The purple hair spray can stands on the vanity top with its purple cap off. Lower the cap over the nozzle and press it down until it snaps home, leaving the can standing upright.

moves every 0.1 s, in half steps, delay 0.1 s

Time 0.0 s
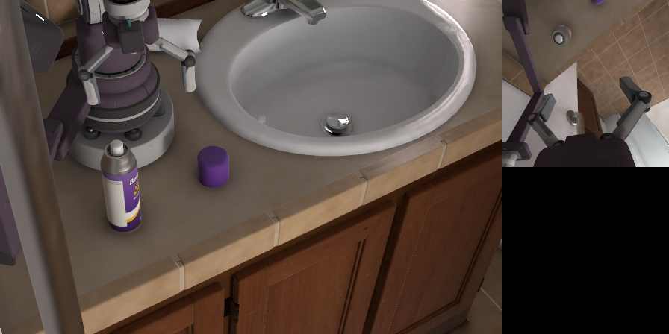C547 R475650414508599494598493517092e463613457

hold
R504506504504490501500
R511514509510472504500
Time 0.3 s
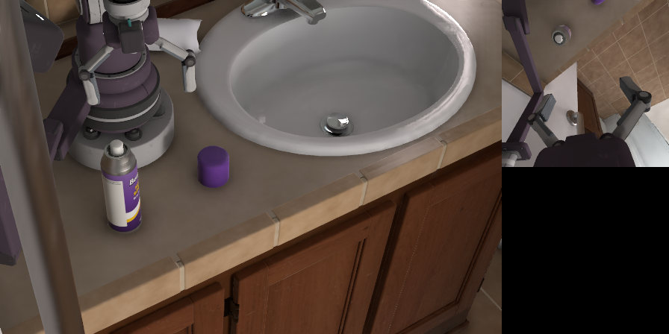C547 R475651414508599494598493518092e463613457

R520526514517450509500
R527536521520432511500
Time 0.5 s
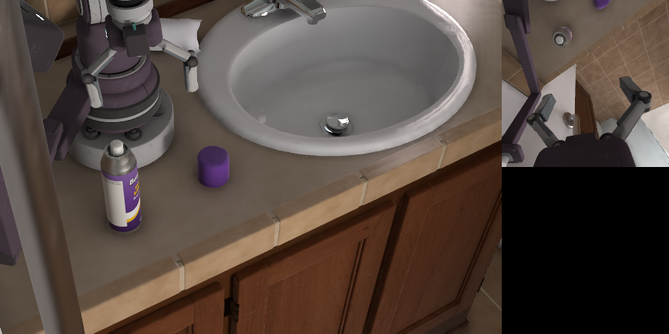C547 R477652415507600499595494529092e464613456

R530542527520420514500
R531546531517414517500
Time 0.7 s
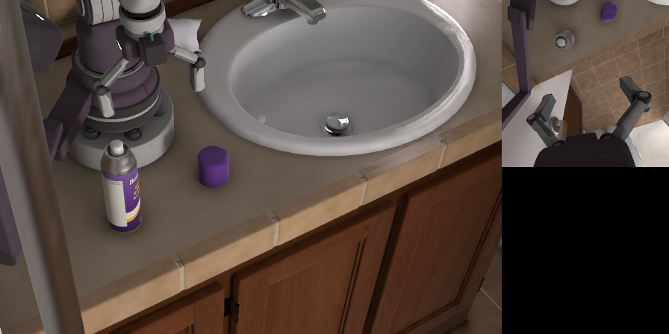C547 R479656417502600507587495549092e465613456

R531546534515412518500
R531546537513412518500
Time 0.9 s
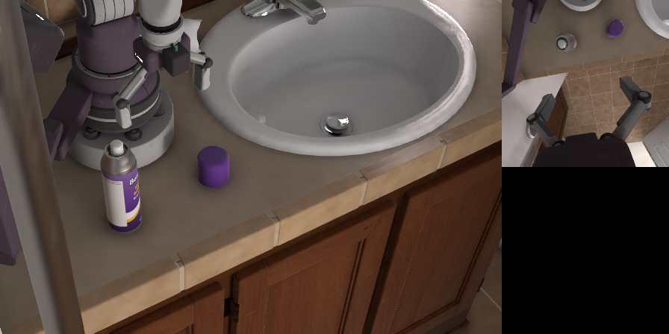C547 R482660420494599511572497570092e467613456

R528546540508410517500
R527548541506410514500
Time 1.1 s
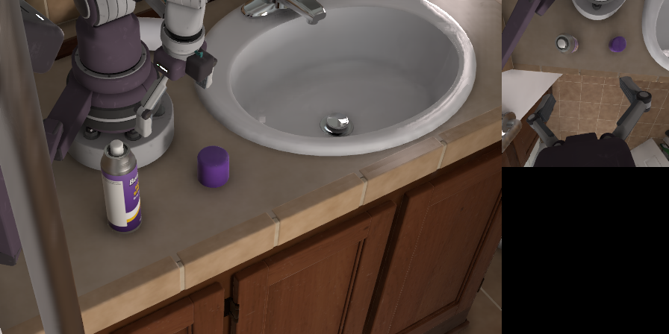C547 R484664424486598511551498586092e469614457

R525548545503410514500
R524550547501410513496
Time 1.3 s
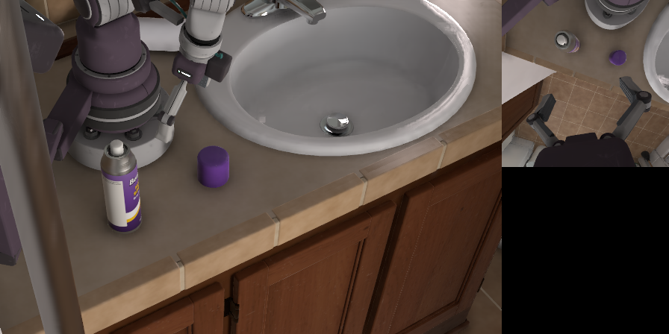C547 R486668427479597508527498596092e469613458

R524550550499410513500
R522550551499410510492
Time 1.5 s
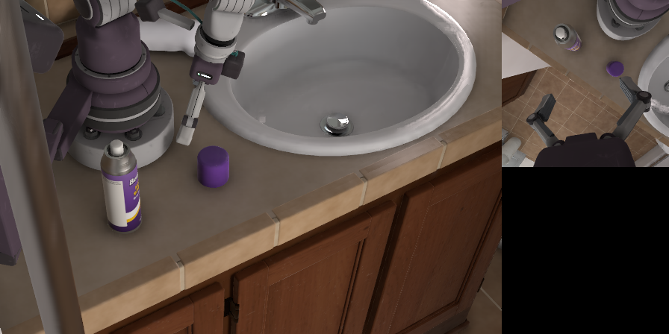C547 R488673431474596501500499600092e469613460

R521550552497410508500
R518550555497410508491
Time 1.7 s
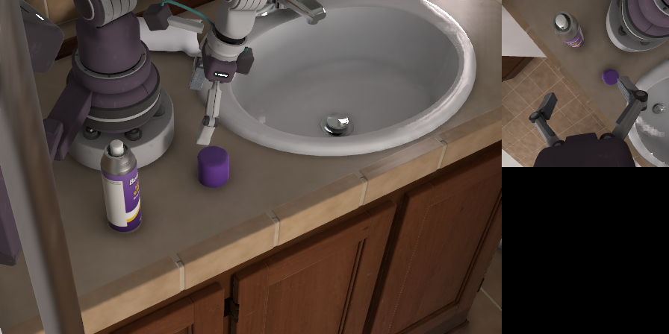C547 R490677436472596493474499597084e469612462

R517552557497408506500
R517554557496408504493
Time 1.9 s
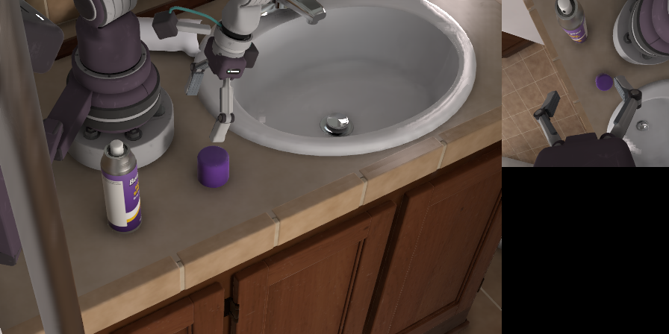C547 R492681440472595484449500586079e469612464

R514558557497408503500
R512560558497410503500
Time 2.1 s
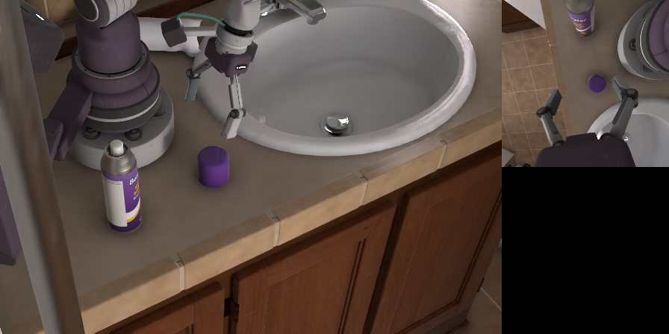C547 R493686445477594476428500569074e470612466

R510560552499414501500
R508560545499420501500
